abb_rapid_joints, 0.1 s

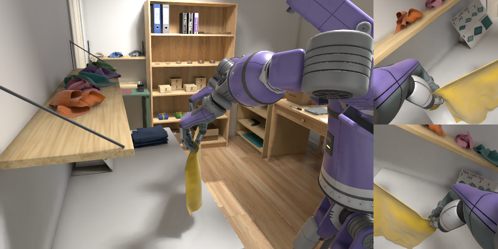R joints 90 50 -73 117 58 -78 67, 481 -122 1132, -1 15 -99, 100 3 0, 0, tips 16 43 124, 22 52 126, 4 47 125, -13 47 122. L joints 131 44 -122 117 67 -52 83, 482 106 1133, 0 -13 -99, -100 6 -1, 0, tips 17 -39 125, 21 -53 126, 5 -43 123, -13 -47 121. Torso joints 526. Base. Camera 426 844 1460, 10 -94 -33, -99 -11 2
T_ROB_R: MoveAbsJ [90.1,50.2,-72.8,117.2,58.2,-77.9,66.9], vmax, fine, tool0;
T_ROB_R: g_MoveTo 0.0;
T_ROB_R: Set_thumb [15.6,43.0,124.1];
T_ROB_R: Set_index [22.1,51.9,126.2];
T_ROB_R: Set_middle [3.8,46.5,124.7];
T_ROB_R: Set_ring [-12.8,47.4,122.0];
T_ROB_L: MoveAbsJ [130.6,43.5,-122.4,116.8,67.4,-52.1,82.6], vmax, fine, tool0;
T_ROB_L: g_MoveTo 0.0;
T_ROB_L: Set_thumb [17.1,-39.1,124.9];
T_ROB_L: Set_index [21.4,-52.5,126.3];
T_ROB_L: Set_middle [4.7,-42.6,122.9];
T_ROB_L: Set_ring [-12.9,-47.0,121.4];
Set_torso [526.1];
Set_base [0.0,0.0,0.0];

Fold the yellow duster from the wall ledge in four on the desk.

T_ROB_R: MoveAbsJ [89.9,49.8,-73.0,118.5,57.2,-78.9,69.1], vmax, fine, tool0;
T_ROB_R: Set_thumb [19.9,76.3,106.1];
T_ROB_R: Set_index [18.3,28.0,114.7];
T_ROB_R: Set_middle [5.1,37.8,118.7];
T_ROB_R: Set_ring [-12.8,48.2,122.0];
T_ROB_L: MoveAbsJ [130.5,44.6,-122.7,117.3,67.1,-51.5,81.5], vmax, fine, tool0;
T_ROB_L: Set_thumb [19.9,-75.4,105.6];
T_ROB_L: Set_index [18.8,-28.8,115.2];
T_ROB_L: Set_middle [4.7,-36.6,119.2];
T_ROB_L: Set_ring [-12.9,-47.8,121.4];
Set_base [0.0,0.1,0.0];
